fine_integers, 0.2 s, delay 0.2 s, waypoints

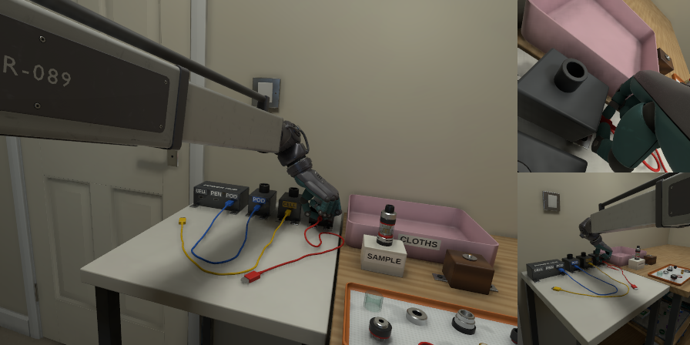R 778 -321 20, 1 1 -100, -20 -98 -1, 0, tips 16 38 104, 19 56 103, 7 33 70, -8 29 64, -18 31 57. Base. Camera 36 -300 302, 96 18 -22, 20 -98 6
77776,-32112,1989,-31121,3208,-93,0,1628,3756,10387,1925,5633,10310,685,3269,6992,-816,2879,6400,-1752,3127,5660,0,0,0

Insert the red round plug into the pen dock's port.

78599,-32079,1942,-31132,3156,-77,55,2104,5584,9166,2298,3919,8979,681,3283,7005,-770,2913,6284,-1645,3132,5769,-26,-1,1
